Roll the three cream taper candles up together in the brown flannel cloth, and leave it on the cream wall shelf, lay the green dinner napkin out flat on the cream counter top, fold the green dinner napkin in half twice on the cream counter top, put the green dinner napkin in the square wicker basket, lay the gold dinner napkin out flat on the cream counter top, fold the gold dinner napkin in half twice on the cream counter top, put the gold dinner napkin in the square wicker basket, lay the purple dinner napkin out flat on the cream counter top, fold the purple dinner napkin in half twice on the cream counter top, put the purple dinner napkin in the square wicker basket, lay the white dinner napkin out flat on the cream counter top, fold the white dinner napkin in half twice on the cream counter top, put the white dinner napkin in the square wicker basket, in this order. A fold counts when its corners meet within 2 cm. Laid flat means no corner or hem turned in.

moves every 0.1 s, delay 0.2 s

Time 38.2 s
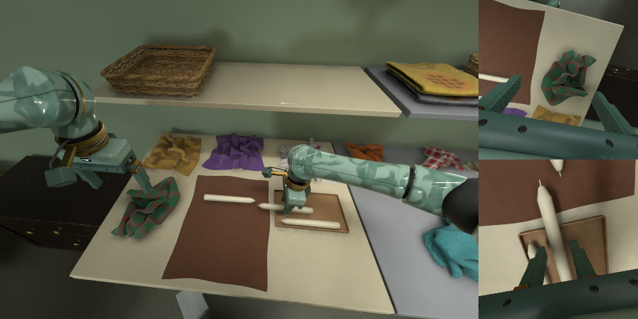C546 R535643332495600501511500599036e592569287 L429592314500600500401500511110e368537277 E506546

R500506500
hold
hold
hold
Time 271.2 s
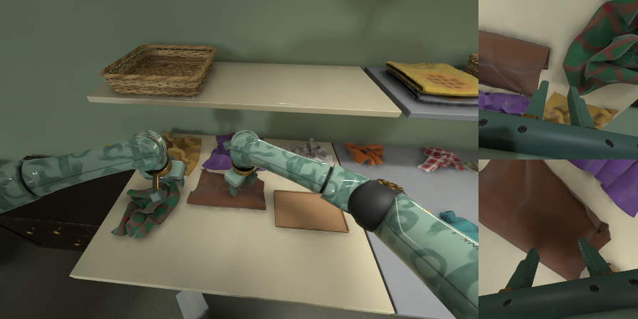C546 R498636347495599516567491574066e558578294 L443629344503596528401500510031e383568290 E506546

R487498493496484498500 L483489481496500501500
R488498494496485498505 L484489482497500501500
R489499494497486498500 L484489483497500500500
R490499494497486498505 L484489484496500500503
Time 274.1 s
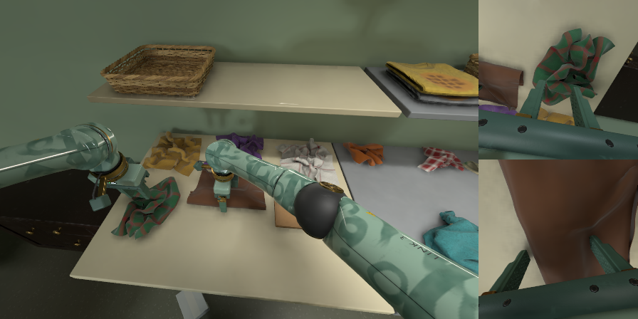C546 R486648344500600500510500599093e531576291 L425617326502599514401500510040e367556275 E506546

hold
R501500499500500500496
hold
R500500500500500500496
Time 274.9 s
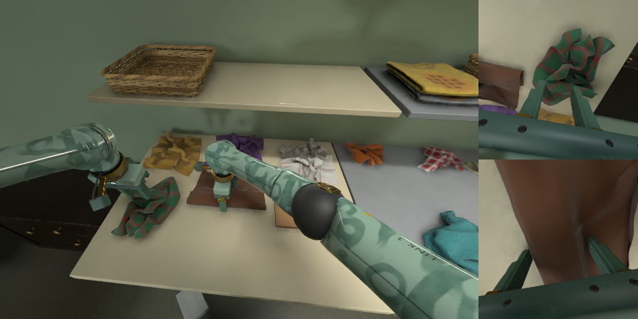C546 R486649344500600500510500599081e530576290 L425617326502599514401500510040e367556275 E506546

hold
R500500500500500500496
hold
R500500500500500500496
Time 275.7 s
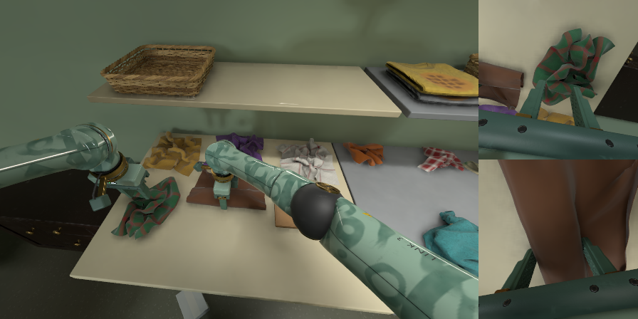C546 R485649344500600500510500599065e530575290 L425617326502599514401500510040e367556275 E506546

hold
R500499500500500500496
hold
R501500500500500500496
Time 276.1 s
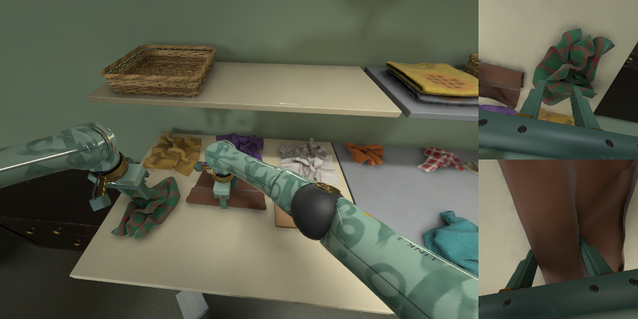C546 R485649344500600500510500599061e530576290 L425617326502599514401500510040e367556275 E506546

R500500499500500500505
hold
R500500500501500500505
hold
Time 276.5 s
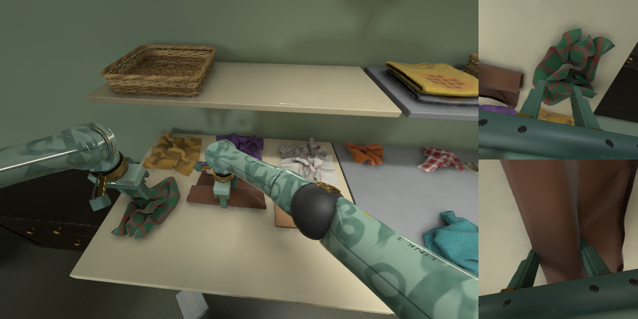C546 R485649344500600500510500599059e530575290 L425617326502599514401500510040e367556275 E506546

R501500500500500500500
hold
hold
hold
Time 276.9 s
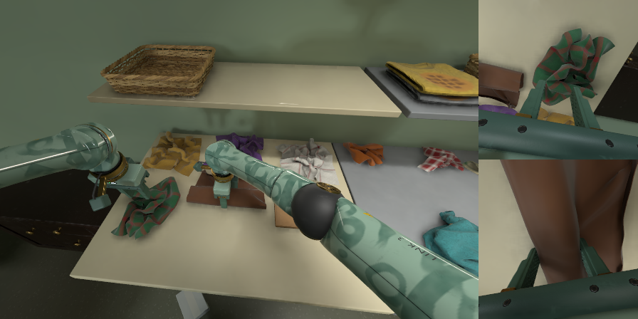C546 R486649344500600500510500599058e530576290 L425617326502599514401500510040e367556275 E506546

hold
hold
hold
hold
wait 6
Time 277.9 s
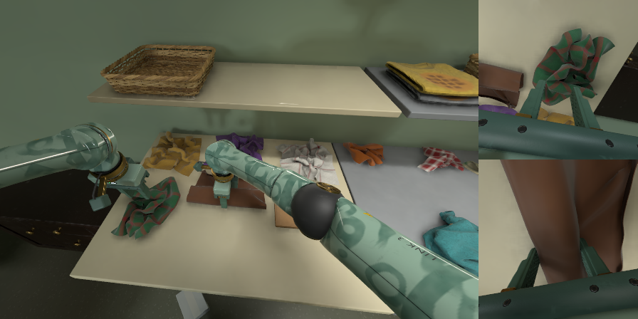C546 R486649344500600500510500599058e530576290 L425617326502599514401500510040e367556275 E506546

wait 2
R500499499
R500498499
R501495498
R501492498
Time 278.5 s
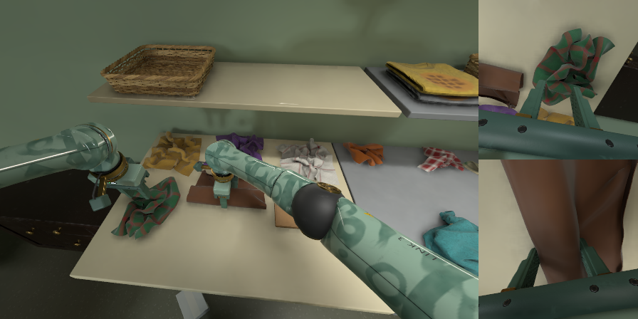C546 R486649344500600500510500599058e530576290 L425617326502599514401500510040e367556275 E506546

R501490497
R501489497
R501489497
R501488496e510496505
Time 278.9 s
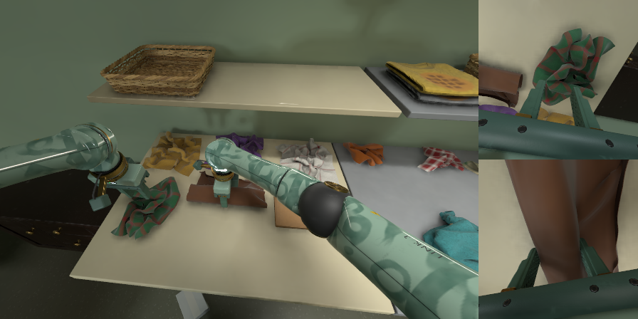C546 R486646343500600500510500599058e534576291 L425617326502599514401500510040e367556275 E506546

R502487495
R503485494501500500500
R504482491
R506479489
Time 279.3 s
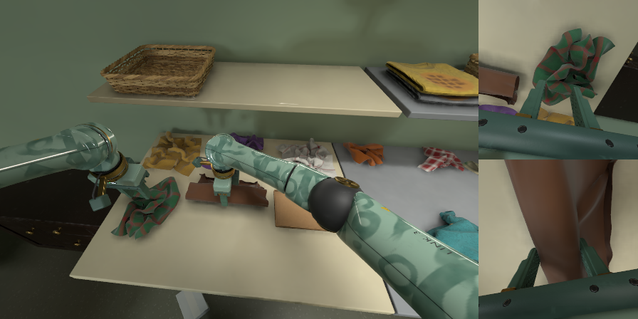C546 R487641342500600501511500599058e539575293 L425617326502599514401500510040e367556275 E506546

R507477487501500500500
R507476486
R508477485501500499500
R508478486
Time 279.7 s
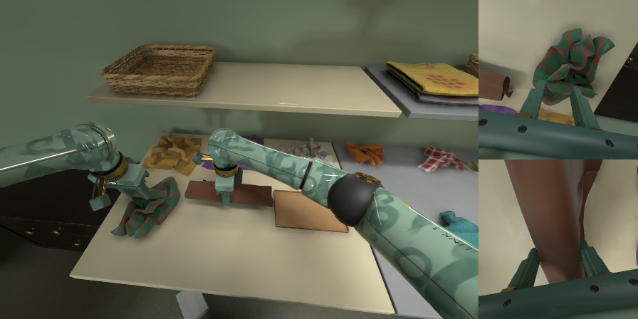C546 R489632337500600503511497599058e548575295 L425617326502599514401500510040e367556275 E506546

R506480488501500500500
R505483489
R504487492500500499500
R502491495500500499500
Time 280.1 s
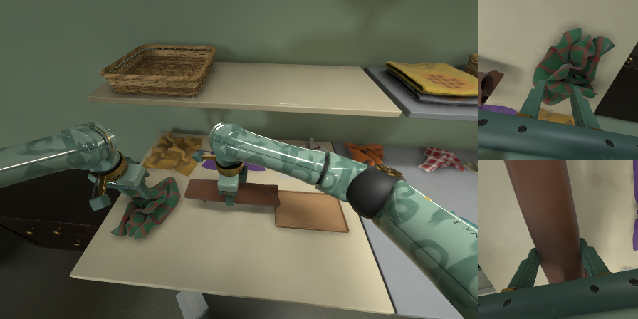C546 R492623331500600505511495599058e555572296 L425617326502599514401500510040e367556275 E506546

R501496498
R501498499
hold
hold
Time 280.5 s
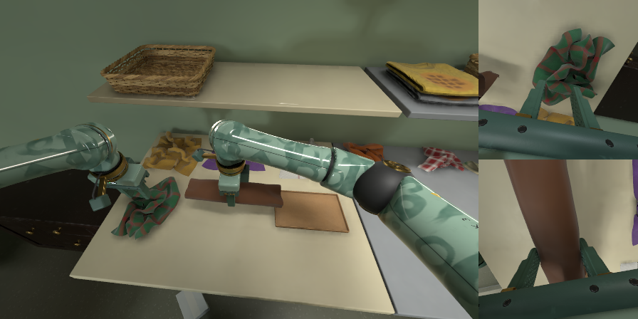C546 R493620329501600505511495599058e558569297 L425617326502599514401500510040e367556275 E506546

hold
hold
hold
hold
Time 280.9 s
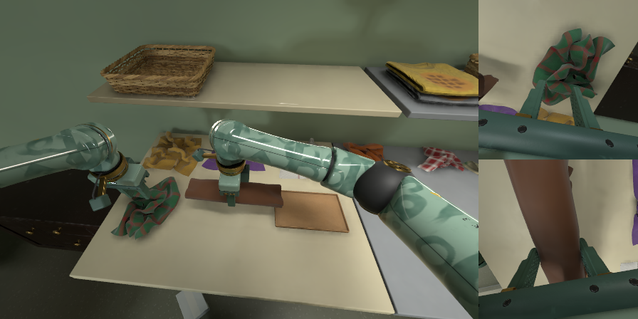C546 R493620329501600505511495599058e558569297 L425617326502599514401500510040e367556275 E506546

hold
hold
hold
hold
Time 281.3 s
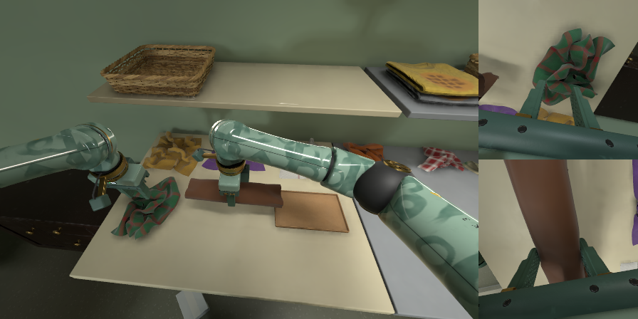C546 R493620329501600505511495599058e558569297 L425617326502599514401500510040e367556275 E506546

hold
hold
R500499500500500500505
hold
